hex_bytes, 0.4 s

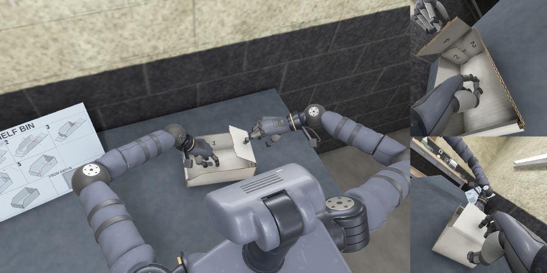R 179 950 670, -47 88 -3, -88 -47 -8, 41, tips 15 9 125, 14 87 125, 6 44 74, -10 40 66, -21 39 59. L -17 1050 642, -11 99 -4, -94 -12 -32, 0, tips 33 -78 94, 29 -109 121, 5 -40 64, -10 -38 59, -22 -38 54. Camera 1069, 0 80 59, 100 0 0

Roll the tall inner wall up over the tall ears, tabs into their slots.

7FC8298448008008009957F981A8068067CE7FF800800800800800800800800800800800800800800800FFF800800800800800800800800800800800800800800800
